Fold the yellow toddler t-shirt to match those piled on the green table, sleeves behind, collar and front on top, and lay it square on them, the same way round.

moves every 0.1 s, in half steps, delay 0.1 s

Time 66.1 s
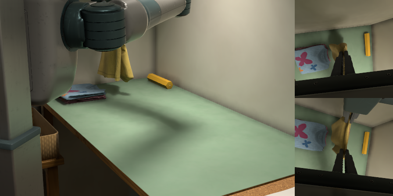C517 R472578714507592538584474548006e525527628 L457578740519596518584474547006e375515677

R498534496497502497500 L498536496e504522505
R498534496497502497500 L497536497e506518504
R496534495497500497500 L494534496e504520505
R493534492 L491532493e498520505
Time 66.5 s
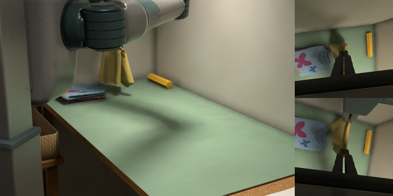C517 R471584714509593536584474547006e524530629 L457585740520596518584474547006e374518678

R487530488 L485530489
R479526485 L481526484
R475518482 L476518484
R471512482 L471512482499500498500
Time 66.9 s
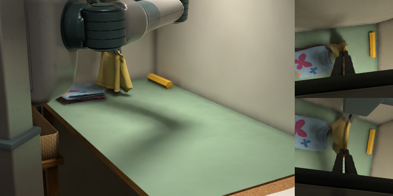C517 R469590713510593535584473548006e522533629 L454590738520596518584474547006e369521678

R470506480501500497500 L468506480
R470504480 L468504480501500497500
R469502478 L468500479
R468500479501500497500 L468500479501500497500
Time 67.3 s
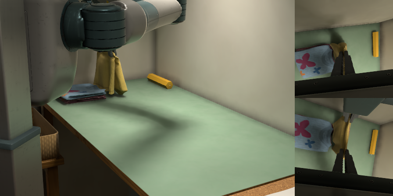C517 R464591710511593535584472547006e521533630 L450591736521596518584473547006e364521679

R468500479 L468500479501500497500
R468500479501500497500 L468500479
R468500479501500497500 L468500479501500497500
R469500478501500497500 L469500478501500497500
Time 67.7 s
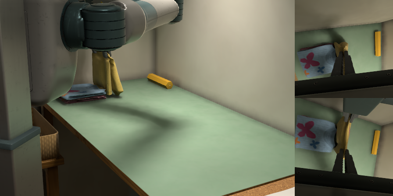C517 R459592707512593536583471547006e519533631 L444592733522596519584472547006e356521679

R469500478501500497500 L468500479e462498496
R470500480501500497500 L470500480501500497500e464496495
R474500483501498497500 L474500483501498497500
R481500486 L481500486
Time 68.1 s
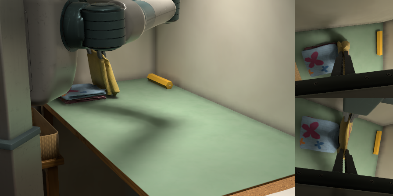C517 R454592704513592536583470547006e516533632 L439592730523595519583470547006e348520678

L490498491
hold
R500498496
hold
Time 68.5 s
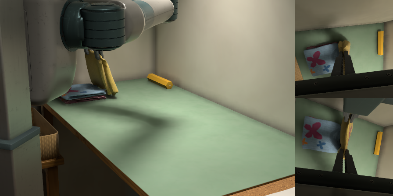C517 R452592703513592537582469547006e515533633 L438592728524595520583470547006e345519678

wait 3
L501496497
hold
hold
R497498493501500497500 L498498494502500499500
R492500490 L492500490503500497500
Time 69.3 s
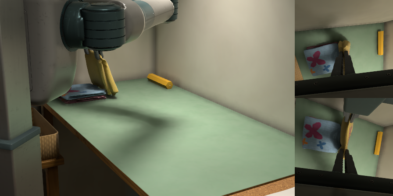C517 R452592703513592537582469547006e515533633 L437592728524595520583469547006e345519678

R486504486503500497500 L484504487
R479508485504500494500 L478508483502500495500
R475510482504500494500 L475510482504500494500
R473510481504500494500 L474510483504500494500
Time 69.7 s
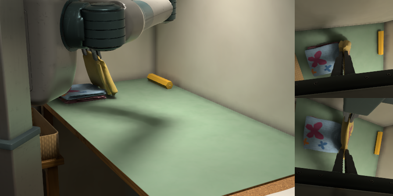C517 R449593702516591538582467547006e513533634 L435593727526594521582467547006e341520677

R475508480502500495500 L473510481504500494500
R475510480502500495500 L473510481504502494500
R475512480504500494500 L475512482504500494500
R475514482504500494500 L475512482504500494500
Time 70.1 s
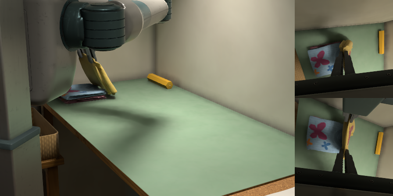C517 R445595699518590539581463546006e509534635 L430595724529593523581463546006e334522676

R476516484505500491500 L478516483503500492500
R478516483505500491500 L478516483505500491500
R479518485505500491500 L479518485505500491500
R481518484505500491500 L479518485505500491500
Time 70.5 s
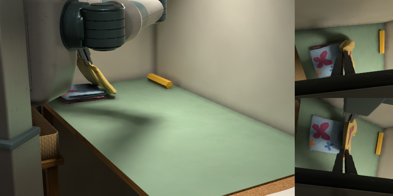C517 R440598697523588542579458545006e504535637 L426598722534591526579458545006e325525673

R478518483505500491500 L479518485505500491500
R479518485505500491500 L479518485505500491500
R479518485505500491500 L478518483505500491500
R481518484505500491500 L481518484505500491500
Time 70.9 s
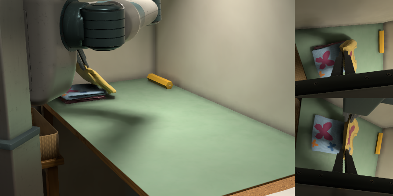C517 R437602694527585544577453543006e499537638 L422602720538588528577453543005e318528671

R483514485 L481516486
R487512488502500495500 L487512488502500495500
R492508490
R498502494501500497500 L498502494
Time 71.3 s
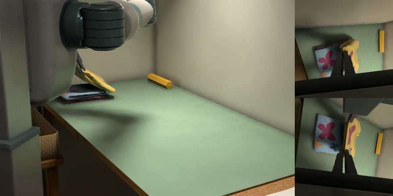C517 R434604693529584546576450543006e496538639 L420604718540587529576450543005e315530670

hold
hold
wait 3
R498502496501500497500 L498500496501500497500
R495506493 L495504493503500497500e490504496
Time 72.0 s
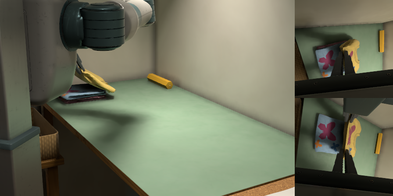C517 R434604693530584546575450542006e495538639 L420605718541586529575450543005e314531669

R490510491502500495500 L490510491504500494500e484506492
R485514491504500494500 L485514491506500493500e473512487
R485518489505500491500 L483518490505500491500
R485516489505500491500 L483516490505500491500
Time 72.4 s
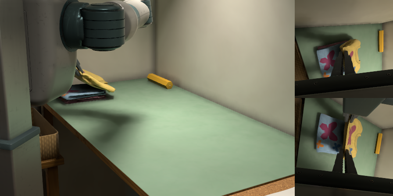C517 R432607692533582547574446541006e491539640 L417607717544584531574446541005e310532667

R484518487505500491500 L485518489505500491500
R484518487505500491500 L484518487505500491500
R484518487505500491500 L484518487505500491500
R482518488505500491500 L482518488504500490500
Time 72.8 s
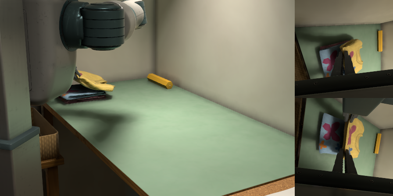C517 R429610690537579549571442540006e486541640 L415610715548581534571442540005e305536664

R482518488505500491500 L485518489506500489500
R483518490507500491500 L483518490507500491500
R485518489507500491500 L485518489507500491500
R485520489506500489500 L485518489505500491500
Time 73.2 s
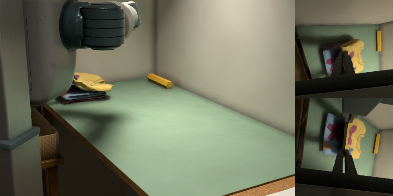C517 R426613689540576552568438538006e482543641 L412613714552578536568437538005e301539662

R485520489504500490500 L487520488504500490500
R485520489504500490500 L485520489504500490500
R487520488505498491500 L485522489507500491500
R487520488505500491500 L485520489507500491500
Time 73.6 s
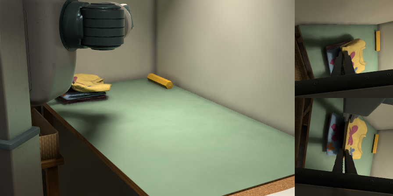C517 R423617688545571554564432536006e474546641 L409617713556573538564432536005e295543658

R487520488507500491500 L487520488507500491500
R485520489507500491500 L487520488505500491500
R487516490505500491500 L487516490505500491500
R490512491 L490512491
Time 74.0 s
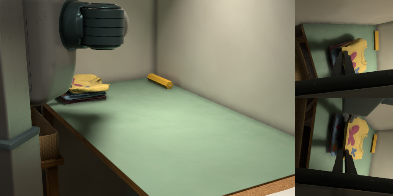C517 R421620686548568556561428534006e470548641 L407620711559570540561429534005e292546655

R495506493503500497500 L495506493502500495500
hold
hold
hold
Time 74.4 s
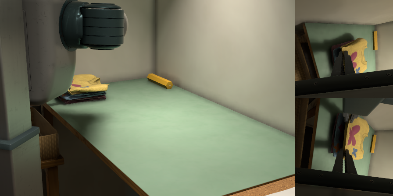C517 R420622686549566557559427533006e467549640 L406622711561568541559426533005e290548653

R501498497
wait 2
R501500497499500498514 L499500498501498502515
R502500499 L499502498
hold
R501500497498500501500
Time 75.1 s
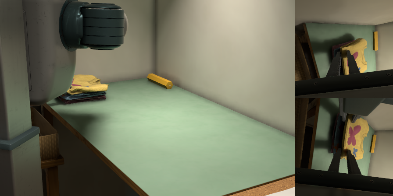C517 R420622686550566557559426533020e467549640 L406622711561568541559427534020e290549653

R498498496 L498496496498500501500
R495494493 L493492494
R487490490499500503500 L487488490
R481486486 L481486486499500503500
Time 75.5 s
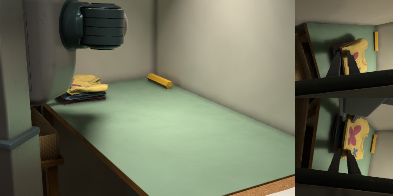C517 R420622686550566556559427534020e466549640 L405622711560568541559427534020e290548653

R478484483499500503500 L478484483
R476484484 L478484483499500503500
R476484484499500503500 L478484483499500503500
R476484484499500503500 L478484483499500503500
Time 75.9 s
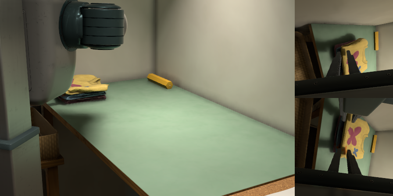C517 R416620683549567556560428535020e464548640 L401620708560569540560428535020e286546650

R481486486499500503500 L481486484499500503500
R485488489 L485488489
R493492492 L491492493
hold
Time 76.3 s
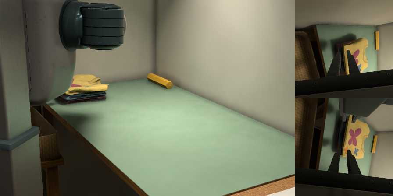C517 R413618682548568555561429535020e462548640 L398618707559570540561429535020e284545648

hold
hold
R501486497499500507507 L503486497496502506507
R503472497495500513519 L505472496494502511519
R506454498491500521500e546462507 L508452499489502520500
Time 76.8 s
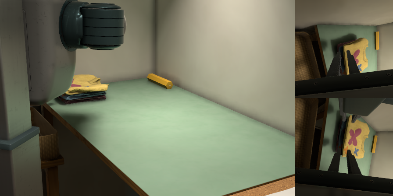C517 R412617681547569555561429535022e462548640 L398618706558571540562430535025e284544648

R510440498486498525513e558436509 L512440497486500525513e538444541
R516432502485498528500e568430507 L520432501485500528500
R526428505485500528514 L527430502485500528514
R531430507485500526500 L532430504485500526500
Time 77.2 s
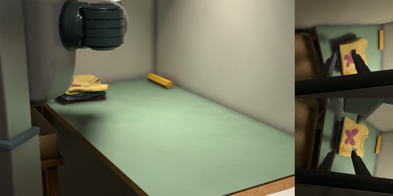C517 R414608682536579550570442540065e474537641 L400608707548581534571441540065e292534655

R535432507486500525513 L535432505485500526513
R536432509486500525500 L535430507485500526500
R537432506486500525514 L537430506486500525514
R536432509486500525500 L538430508486500525500
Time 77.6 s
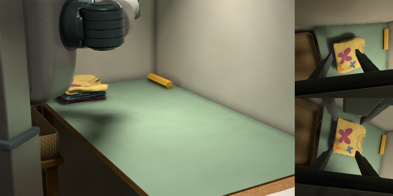C517 R419599683526586544577454544079e485533640 L404599708537589527577454544079e300527661

R535432507488500522507 L535432507488500522507
R531442507489500520500 L530442505489500520500
R524454505491500515500 L525452503492500516500e563458522
R516470502493500509500 L515470500
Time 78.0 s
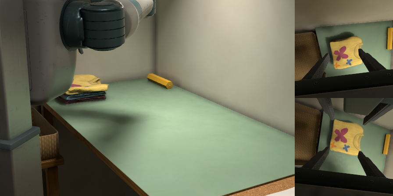C517 R425587685513592537583469547100e499529638 L411587710524595519583469547100e315516668

hold
L502492499499500503500
hold
hold
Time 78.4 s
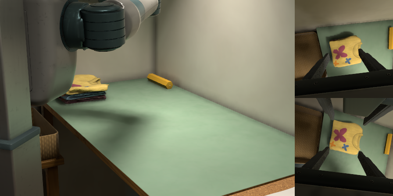C517 R426585685510593535583473548100e500528637 L412585710521596518584473547100e318514669

hold
hold
hold
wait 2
R505492487501500502503 L504490488500500500503
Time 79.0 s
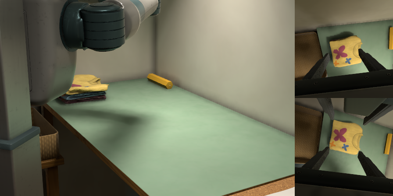C517 R426585685510593535583473548100e500528637 L412585710521596518584473547100e318514669

R510482477500500504510 L509482479499500503510
R517468463498500505500 L515468464498500505500
R522458452496500506507 L522458452496500506507
R524450447497502508500 L525450445497500508500
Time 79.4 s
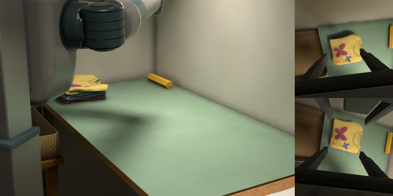C517 R427582682508594534584475548117e503528637 L413582707520597517584475548117e319513669

R524450443497502508507 L524448443497500508507
R523448441495500509500e540466482 L523448441497500508500
R523450441494500507504e540446477 L522448443497500508504
R521456450496500506500e538450478 L521456450496500506500
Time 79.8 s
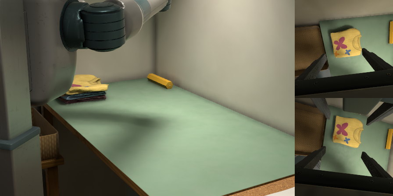C517 R431574673504594532585480548128e509524634 L417574698516598515585479548128e323507669

R516466459496500506500e527464482 L516464461496500506500
R511478474 L511478474
hold
hold
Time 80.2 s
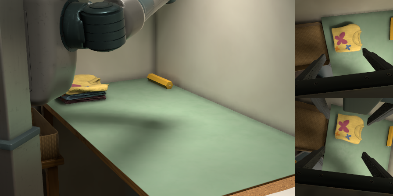C517 R434569667501595531586483549128e515516631 L419569692512598513586483549128e327502668

hold
hold
hold
hold
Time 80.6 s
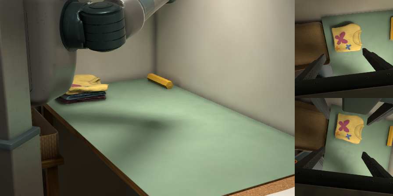C517 R433568667502595530586483549128e515516631 L419569692513598513586483549128e327502668

hold
hold
hold
hold
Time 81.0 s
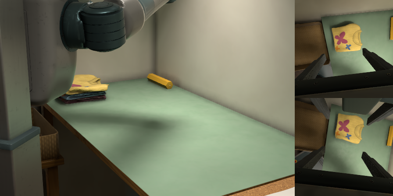C517 R434568667502595530586483549128e515516631 L419569692513598513586483549128e327502668

hold
hold
hold
hold
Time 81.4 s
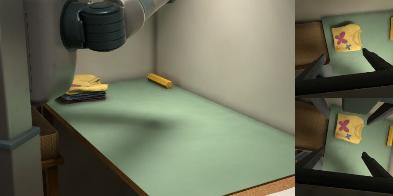C517 R434569667502595530586483549128e515516631 L419569692513598513586483549128e327502668

done
